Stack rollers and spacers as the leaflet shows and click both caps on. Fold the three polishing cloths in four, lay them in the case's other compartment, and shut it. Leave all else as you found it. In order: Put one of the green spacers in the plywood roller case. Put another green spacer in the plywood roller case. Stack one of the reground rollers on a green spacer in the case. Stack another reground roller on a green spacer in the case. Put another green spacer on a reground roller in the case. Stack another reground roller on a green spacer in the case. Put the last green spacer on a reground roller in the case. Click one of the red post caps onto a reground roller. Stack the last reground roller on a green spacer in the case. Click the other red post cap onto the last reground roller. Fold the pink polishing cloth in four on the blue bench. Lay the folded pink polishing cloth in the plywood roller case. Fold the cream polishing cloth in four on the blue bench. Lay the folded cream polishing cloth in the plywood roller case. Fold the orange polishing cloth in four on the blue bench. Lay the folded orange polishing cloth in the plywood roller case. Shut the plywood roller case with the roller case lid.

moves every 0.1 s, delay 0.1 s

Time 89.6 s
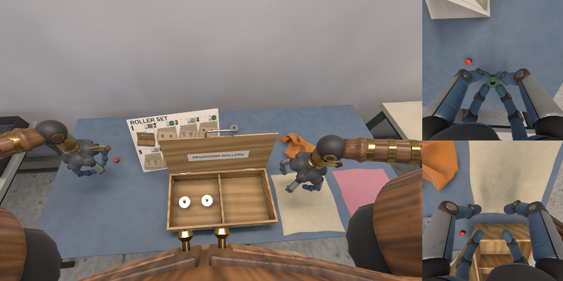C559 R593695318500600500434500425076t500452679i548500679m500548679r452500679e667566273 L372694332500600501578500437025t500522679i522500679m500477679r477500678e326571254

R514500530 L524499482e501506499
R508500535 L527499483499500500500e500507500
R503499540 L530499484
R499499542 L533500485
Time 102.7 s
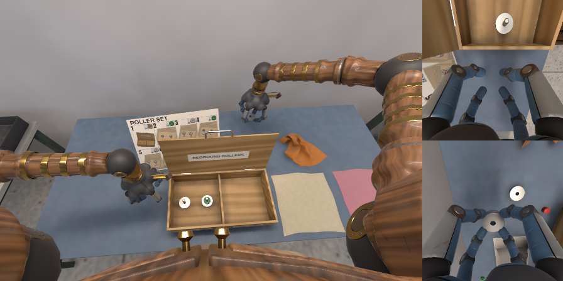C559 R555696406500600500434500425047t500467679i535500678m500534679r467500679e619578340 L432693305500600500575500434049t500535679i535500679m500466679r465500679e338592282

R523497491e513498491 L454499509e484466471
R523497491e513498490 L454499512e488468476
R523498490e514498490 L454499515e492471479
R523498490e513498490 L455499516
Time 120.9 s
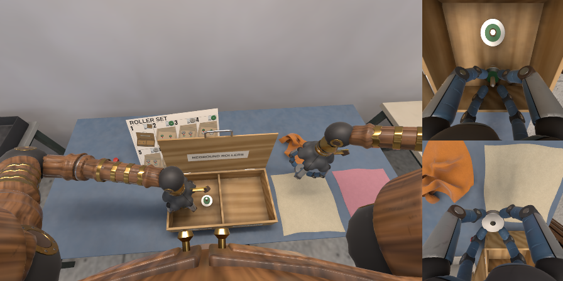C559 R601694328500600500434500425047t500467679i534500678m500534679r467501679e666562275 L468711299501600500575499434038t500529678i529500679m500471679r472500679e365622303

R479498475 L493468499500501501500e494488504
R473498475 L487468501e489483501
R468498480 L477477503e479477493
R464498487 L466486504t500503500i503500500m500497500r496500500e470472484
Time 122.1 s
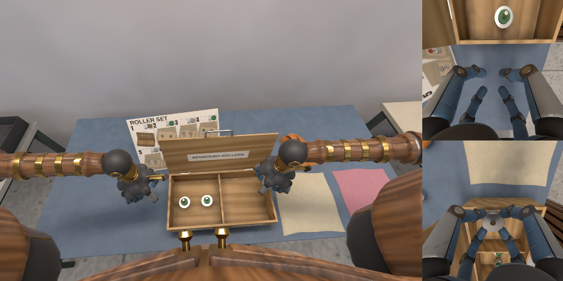C559 R558694313500600500434500425047t500467679i534500678m500534679r467501679e655591296 L428694306500600500574500433046t500533678i533500679m500467679r468500679e335586280

R460498494 L456501512
R460498495 L457501514
R460498495 L457502515e493476482
R461498494 L457502515e495481483
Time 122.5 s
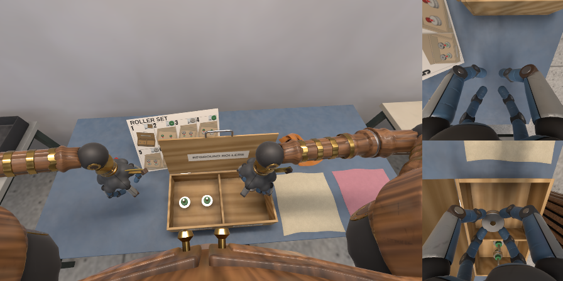C559 R540693311500600500434500425047t500467679i534500678m500534679r467501679e642604310 L409694312500600500574500433046t500533678i533500679m500467679r468500679e329572269

R461498493e462529521 L457502515
R461499492 L458502515
R461499492 L459502516
R461499493 L461502518
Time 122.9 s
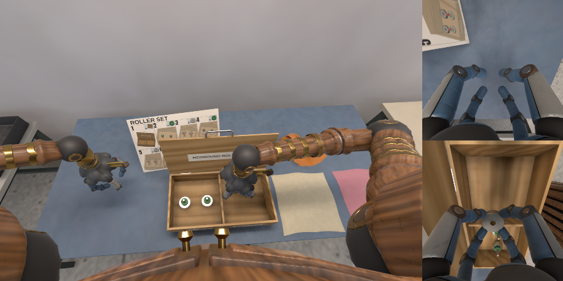C559 R523693308500600500434500425047t500467679i534500678m500534679r467501679e626616320 L390696319500600500574500433046t500533678i533500679m500467679r468500679e328564262

R461499492 L466504521
R462499492 L472504525
R462499492 L480505530
R462499492 L486507534
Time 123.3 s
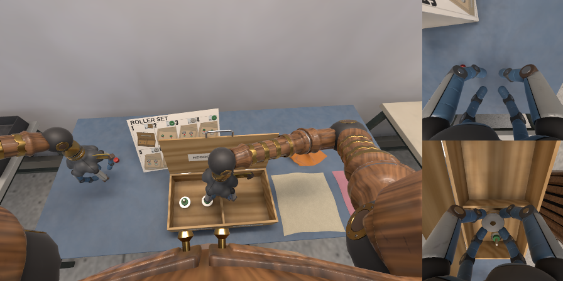C559 R505693305501600500434500425047t500467679i534500678m500534679r467501679e606626328 L374698329500600500574499433046t500533678i533500679m500467679r468500679e328561263

R462498492 L492509538
R461498492 L496510541e508519528
R461499492 L499512540
R463499492e456496514 L500515534
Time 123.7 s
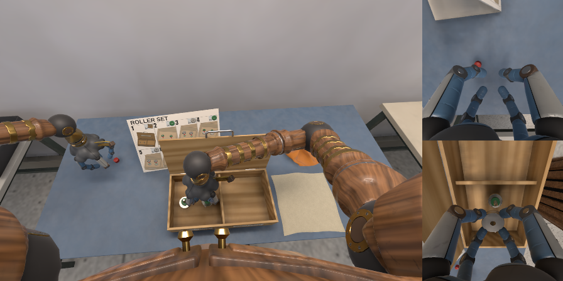C559 R488693302501600500434500425047t500467679i534500678m500534679r467501679e586633331 L370702346500600499574499433046t500533678i533500679m500467679r468500679e331566274

R468499493e462491516 L502520522
R473498495e470497507 L503524510
R480498495 L503520503
R487498496 L502514500
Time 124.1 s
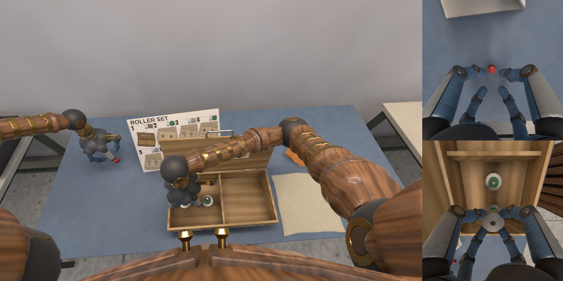C559 R473693299501600500434501425047t500467679i534500678m500534679r467501679e569632335 L370711357500600499574499433046t500533678i533500679m500467679r468500679e336575283

R495499497 L501507499
hold
Rt499512495m498483493r519499491
hold
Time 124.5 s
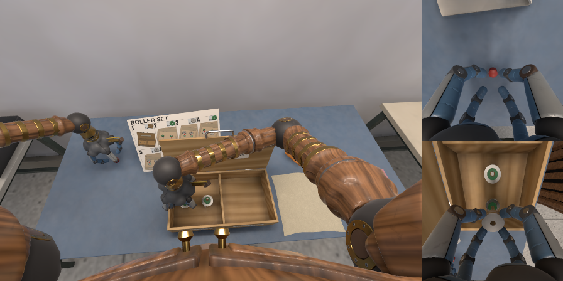C559 R469693299500600500434500425047t500467679i534500678m500534679r467501679e565633335 L370716357500600500574500433046t500533678i533500679m500467679r468500679e337578285

hold
hold
hold
R502499500 L502498499
L503498499
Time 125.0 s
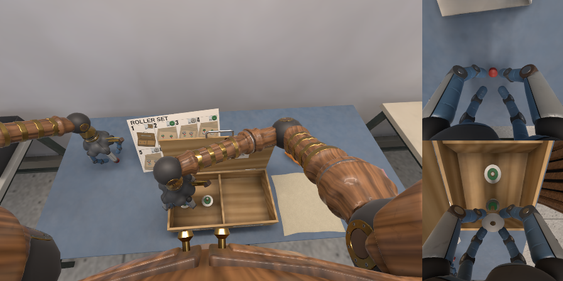C559 R469693299500600500434500425047t500467679i534500678m500534679r467500679e566633335 L370716357500600500574500433046t500533678i533500679m500467679r468500679e337578284

hold
hold
hold
Re498493505
Re496483513
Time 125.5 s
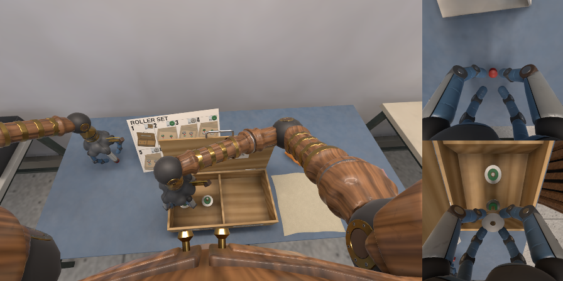C559 R469693299500600500434500425047t500467679i534500678m500534679r467500679e566633335 L371715357500600500574500433046t500533678i533500679m500467679r468500679e336578285

Re494476518
Re493473519
Re492471518
Re491471517
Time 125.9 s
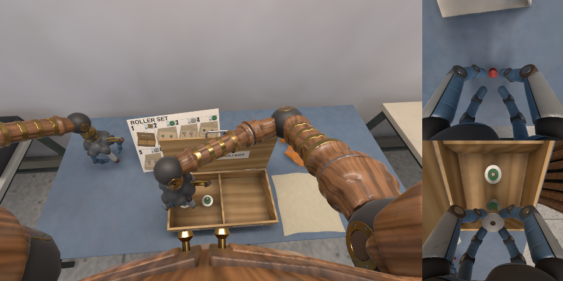C559 R469693299500600501434500425047t500467679i534500678m500534679r467500679e563624342 L371715357500600500574500433046t500533678i533500679m500467679r468500679e336578285

Re491471516
Re490471515
Re489471513
Re489471512
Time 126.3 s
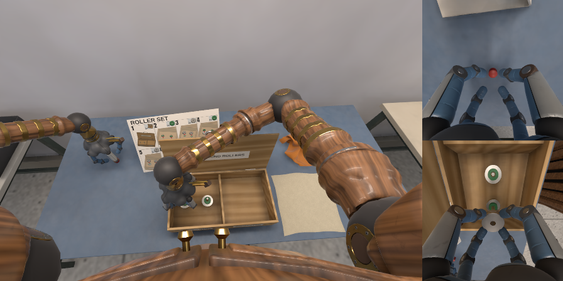C559 R469693299500600501434501425047t500467679i534500678m500534679r467500679e559611349 L371715357500600500574500433046t500533678i533500679m500467679r468500679e337578284

Re488470511
Re490477508
hold
hold
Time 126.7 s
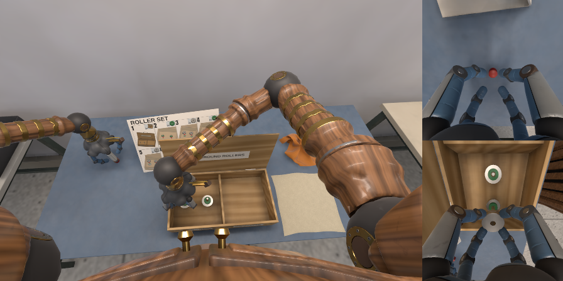C559 R469693299500600501434501425047t500467679i534500678m500534679r467500679e554599353 L371716357500600500574500433046t500533678i533500679m500467679r468500679e337578284

hold
hold
R501502499 L501502499
R501506499 L501507499500499500500
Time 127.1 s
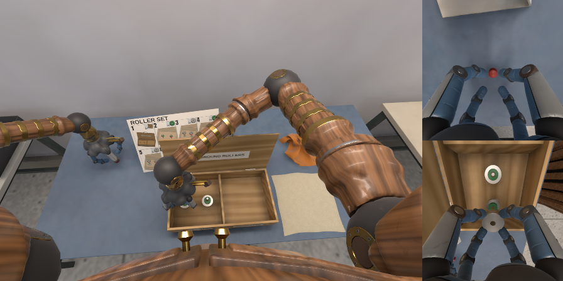C559 R469693299500600500434500425047t500467679i534500678m500534679r467500679e554599354 L371715357500600500574500433046t500533678i533500679m500467679r468500679e336578284

R502511499e499503499 L501511498
R501513499 L501513498501499500500
R501514499 L501515499
R502514499 L501514499e503521497
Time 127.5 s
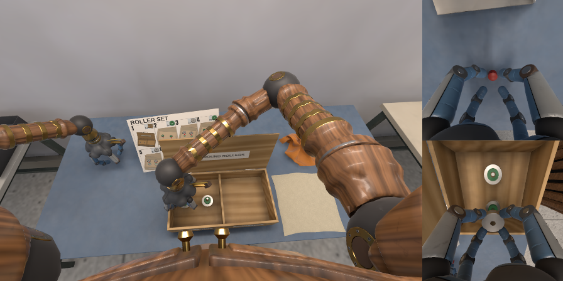C559 R469698299500600500434500425047t500467679i534500678m500534679r467500679e554601353 L371720357500600500575500434046t500533678i533500679m500467679r468500679e337581285

R501511499 L501511499e503524495
R501507499 L501508498e502519494
R501503499 L501504499e502511498
Le502505502
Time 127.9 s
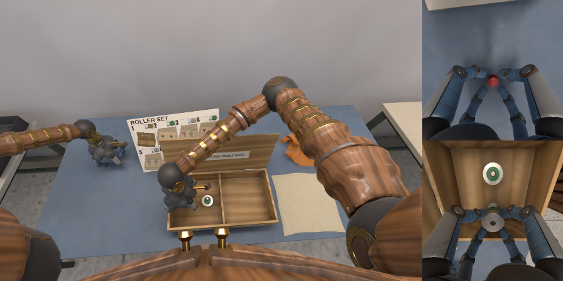C559 R469704299500600500434500425047t500467679i534500678m500534679r467500679e553604352 L371726357500600500575500434046t500533678i533500679m500467679r468500679e338589282

hold
hold
hold
R501500499
R501502499
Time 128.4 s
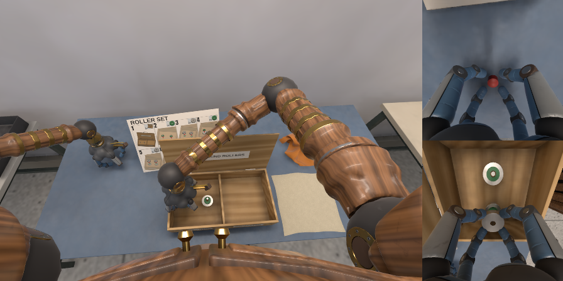C559 R469704299500600500434500425047t500467679i534500678m500534679r467500679e553604352 L371726357500600500575500434046t500533678i533500679m500467679r468500679e338590282

R501502499
R501501499
R501502499
R501502499
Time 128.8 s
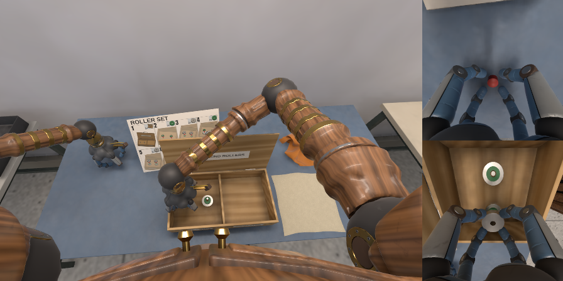C559 R469705299500600500434500425047t500467679i534500678m500534679r467500679e553605351 L371726357500600501575500434046t500533678i533500679m500467679r468500679e338590282

R501502499
R501502499
R502502499
R502502499
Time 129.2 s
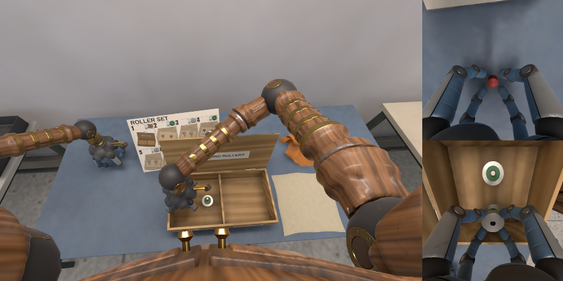C559 R469707299500600500434500425047t500467679i534500678m500534679r467500679e554606351 L371726357500600501575500434046t500533678i533500679m500467679r468500679e338590282

R502502499
R502502499
R502502499
R501502499
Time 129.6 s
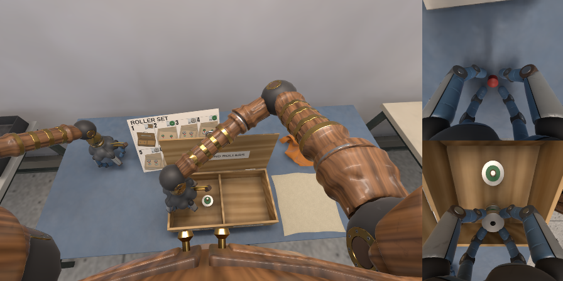C559 R469708299500600500434500425047t500467679i534500678m500534679r467500679e554606351 L371726357500600501575500434046t500533678i533500679m500467679r468500679e338590282

R502503499
R502502499
R502502499
R502502499
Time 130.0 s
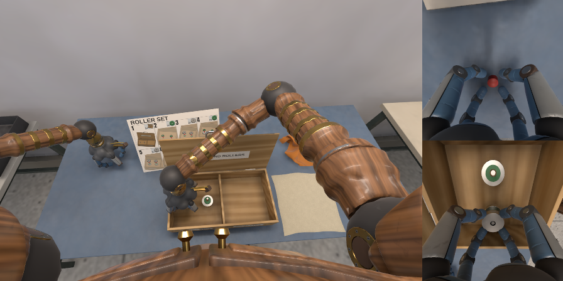C559 R469710299500600500434500425047t500467679i534500678m500534679r467500679e554607350 L371726357500600501575500434046t500533678i533500679m500467679r468500679e338590282

R502502499
R502502499
R502502499
R502502499
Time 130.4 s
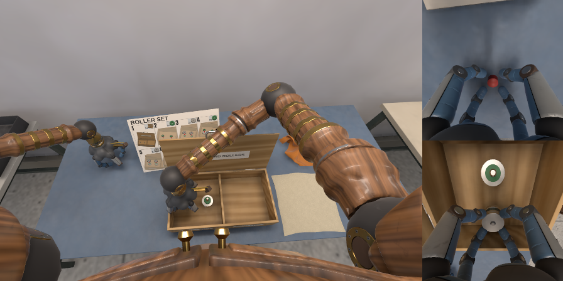C559 R469711299500600500434500425047t500467679i534500678m500534679r467500679e554608350 L371726357500600501575500434046t500533678i533500679m500467679r468500679e338590282

hold
hold
hold
R502500500t500506497i492500496m499491497r510500496 Lt500496500i495500500m500505500r505500500
Rt500499500i499500500m500499500r501500500
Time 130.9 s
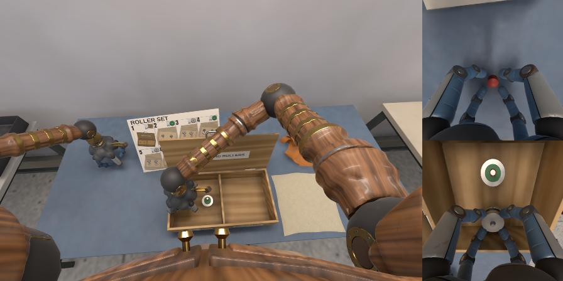C559 R469712299500600500434500425048t500467679i534500678m499534679r467500679e554608350 L371726357500600501575500434046t500533678i533500679m500467679r468500679e338590282

Ri501500500m500501500r499500500 Lt500496500i495500500m500505500r505500500
R501499499500500500500t500498500i502500500m500501500r499500500 Lt500496501i494500500m500505500r505500500
Rt500498500i502500500m500501499r499500499 Lt500496501i494500500m500505500r505500500
Rt500497500i503500500m500502499r498500499 Lt500495500i494500500m500505500r505500500
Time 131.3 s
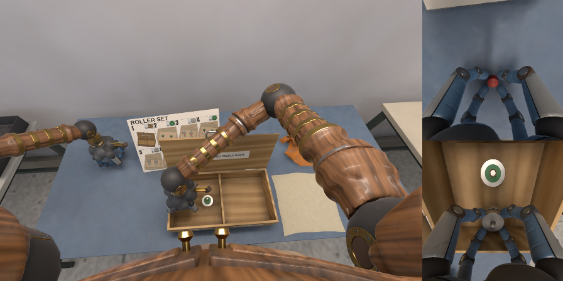C559 R469712299500600500434500425052t500465679i536500678m499536680r465501679e554609350 L371726357500600501575500434034t500527679i526500679m500473679r474500679e338590282

Rt500497500m500503499r497500499 Lt500494500i494500500m500505500r505500500
Ri501500500 Lt500494500i494500500m500505500r505500500
Lt500495500i494500500m500506500r505500500
Rt500499500 Lt500498499i497500499m500501499r502500499
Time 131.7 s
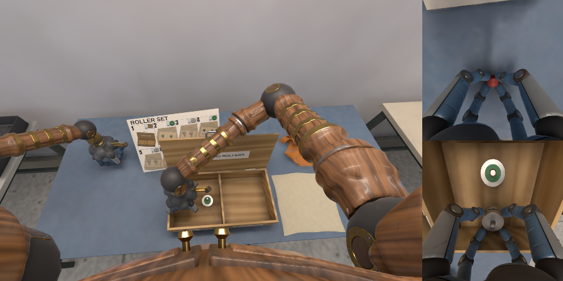C559 R469712299500600500434500425058t500462679i538500678m499539678r462501678e553609350 L371726357500600501575500434023t500521680i521500680m500478680r478500680e338590282

Ri501500501r499499501 Lt500492496i488500493m500511494r511500494
Lt500486491i478500486m500520487r521500487
Lt500481489i472500482m500527484r527500483
Lm500526484
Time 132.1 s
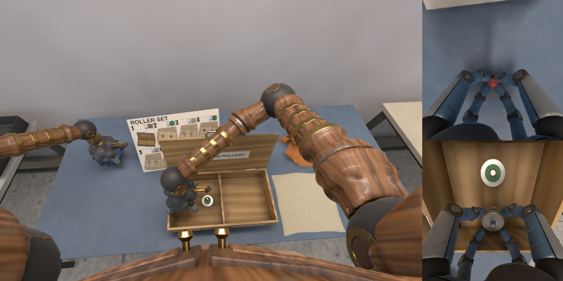C559 R469712299500600500434500425059t500461679i539501679m499539678r461500679e553609350 L371726357500600500575500434020t500519679i519500679m500480678r480500679e338590282

Lt500483490
hold
Lm500525485
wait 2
R501492499 L501496499
R501485499 L501494499
R502478500e500486506 L500492499
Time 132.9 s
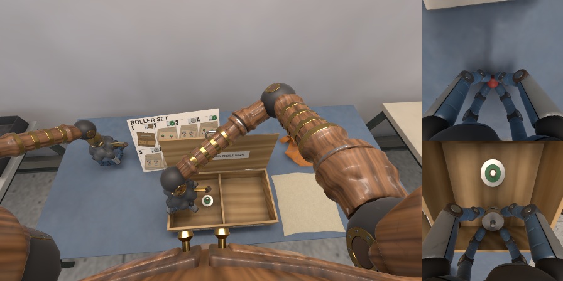C559 R469711299500600500434500425059t500461679i539501679m499539678r461500679e554608350 L371726357500600500575500434019t500519678i519500679m500480678r480500679e338590282

R502472499 L500491499
R506468500 L501488499
R514470501 L501486499
R525479503 L501485499
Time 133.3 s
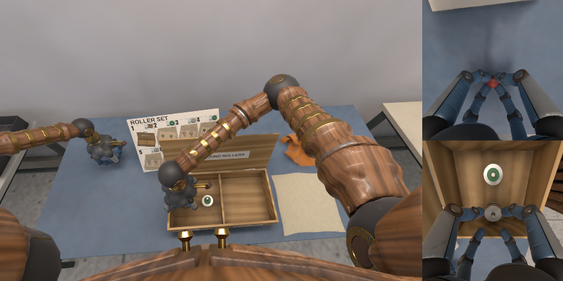C559 R470699299500600500434500425059t500461679i539501679m499539678r461500679e555601353 L371722357500600501575500434019t500519678i519500679m500480678r480500679e337587281

R535488505t500497500i502499500m501502501r497500500 L501485499499501500500
R542495507t500492500i508499500m501508501r492500500e540486502 L501486499
R545499507t500492500e543485500 L501487498
R546500506m500506500e545486497 L500487497
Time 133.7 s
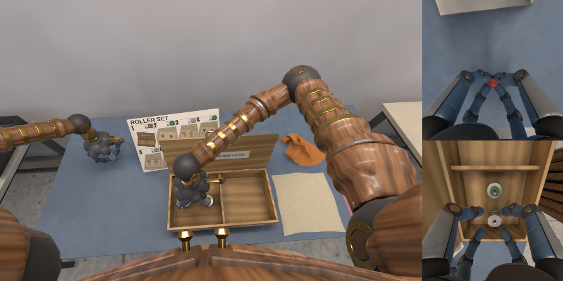C559 R484693302499600500434500425064t500458679i541500679m500541679r458500679e570595354 L371716357500600500575500433019t500519678i519500679m500480678r480500679e336582281

R546500506e546485495 L500487496
R545500507 L501488495
R546500507 L501489494
R546500507 L500490493
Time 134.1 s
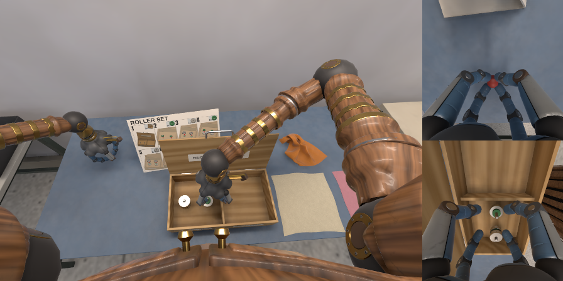C559 R504693305499600500434500425075t500452679i547500679m500547679r453500679e590589352 L370711356500600500575500434019t500519678i519500679m500480678r480500679e334579279

R546500507 L501490492
R546499507 L502490491
R546499505 L501491490
R546500505e540473480 L501492489e497498491
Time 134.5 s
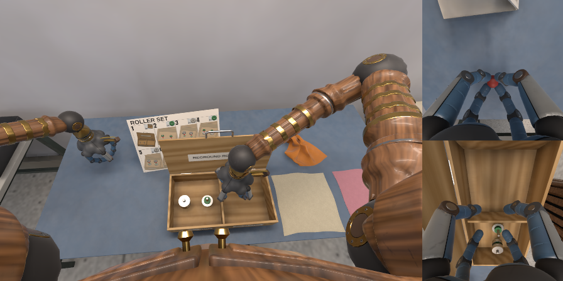C559 R524693308499600500434500425075t500452679i547500679m500547679r453500679e612580345 L370707352500600500575500433019t500519678i519500679m500480678r480500679e333575276

R546501505e538472478 L501492488
R546501505e535472476 L501492488
R547500504 L501492488
R547500504 L502493488
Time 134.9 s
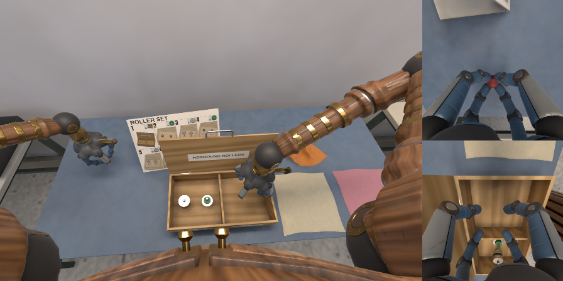C559 R544693311500600500434500425075t500452679i547500679m500547679r453500679e629568334 L370704348500600500575500434019t500519678i519500679m500480678r480500679e331573272

R546501504 L501493487
R546501504e532477465 L501493487
R546500504e540490451 L501493488
R546500504e544499440 L503493488
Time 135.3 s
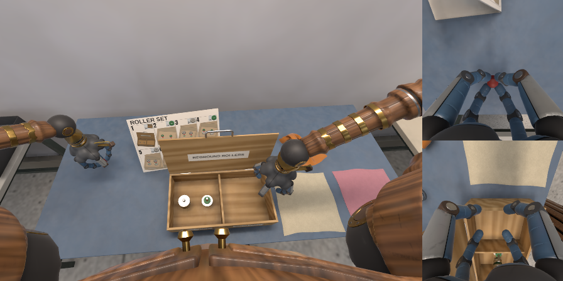C559 R564694313500600500434500425075t500452679i547500679m500547679r453500679e644556319 L370701343500600500575500434019t500519678i519500679m500480678r480500679e329570268

R547501504e539505436 L503493488
R545502505e534506437 L503494488
R542501507e527509440 L503494489
R537501512e519511451 L504495490
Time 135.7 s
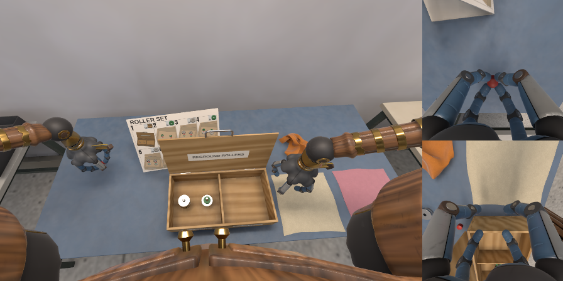C559 R584694315499600500434499425075t500452679i547500679m500547679r453500679e661557292 L370698338500600500575500434019t500519678i519500679m500480678r480500679e328567264

R530501517e512512465 L504496489
R523501524e504507487 L504496489
R517501529 L505496490
R510501535 L506497490
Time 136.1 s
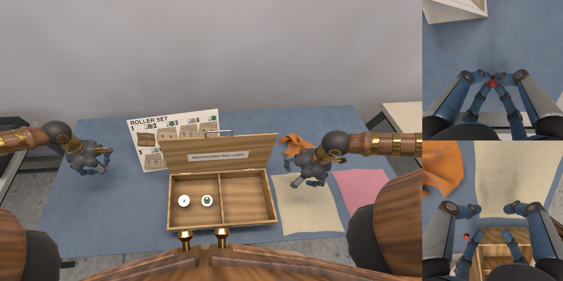C559 R598695323499600500434499425075t500452679i547500679m500547679r453500679e666562276 L372697334500600500575500434019t500519678i519500679m500480678r480500679e327566262

R504501540 L506497490
R500501542 L506497489
R499500544 L507497489
R499501544 L508497489
